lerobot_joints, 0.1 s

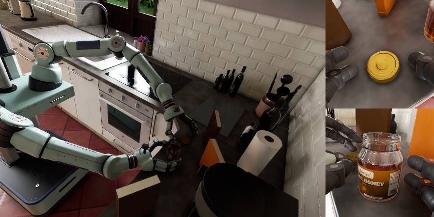R joints 3 91 31 41 69 34 -61, 927 155 857, 62 79 -5, 79 -62 0, 80, tips 0 -52 176, 15 50 178, -15 50 178. L joints 27 63 25 62 18 16 -3, 939 291 847, 77 -37 -53, -51 -85 -15, 84, tips 0 55 176, 15 -55 178, -15 -48 178. Torso joints 442. Camera 1058 -383 1508, -30 74 -60, 87 47 15
{"right_j1.pos": 2.7, "right_j2.pos": 91.2, "right_j3.pos": 31.0, "right_j4.pos": 40.7, "right_j5.pos": 68.7, "right_j6.pos": 34.3, "right_j7.pos": -61.1, "right_grip.pos": 52, "right_thumb_x.pos": 0.0, "right_thumb_y.pos": -51.9, "right_thumb_z.pos": 176.4, "right_index_x.pos": 15.2, "right_index_y.pos": 50.2, "right_index_z.pos": 177.9, "right_middle_x.pos": -15.2, "right_middle_y.pos": 50.3, "right_middle_z.pos": 177.9, "left_j1.pos": 26.7, "left_j2.pos": 62.9, "left_j3.pos": 25.1, "left_j4.pos": 61.9, "left_j5.pos": 17.8, "left_j6.pos": 16.0, "left_j7.pos": -2.8, "left_grip.pos": 55, "left_thumb_x.pos": 0.0, "left_thumb_y.pos": 54.5, "left_thumb_z.pos": 175.9, "left_index_x.pos": 15.2, "left_index_y.pos": -54.9, "left_index_z.pos": 177.8, "left_middle_x.pos": -15.2, "left_middle_y.pos": -48.4, "left_middle_z.pos": 177.9, "t1.pos": 441.8}

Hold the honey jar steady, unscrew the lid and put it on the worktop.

{"right_j1.pos": 7.8, "right_j2.pos": 87.8, "right_j3.pos": 35.1, "right_j4.pos": 50.7, "right_j5.pos": 72.0, "right_j6.pos": 32.1, "right_j7.pos": -68.7, "right_grip.pos": 53, "right_thumb_x.pos": 0.0, "right_thumb_y.pos": -52.0, "right_thumb_z.pos": 176.4, "right_index_x.pos": 15.2, "right_index_y.pos": 50.9, "right_index_z.pos": 177.8, "right_middle_x.pos": -15.2, "right_middle_y.pos": 50.8, "right_middle_z.pos": 177.9, "left_j1.pos": 26.2, "left_j2.pos": 60.0, "left_j3.pos": 24.3, "left_j4.pos": 64.0, "left_j5.pos": 18.1, "left_j6.pos": 16.1, "left_j7.pos": -1.7, "left_grip.pos": 53, "left_thumb_x.pos": 0.0, "left_thumb_y.pos": 52.5, "left_thumb_z.pos": 175.9, "left_index_x.pos": 15.2, "left_index_y.pos": -52.7, "left_index_z.pos": 177.8, "left_middle_x.pos": -15.2, "left_middle_y.pos": -48.0, "left_middle_z.pos": 178.1, "t1.pos": 441.9}
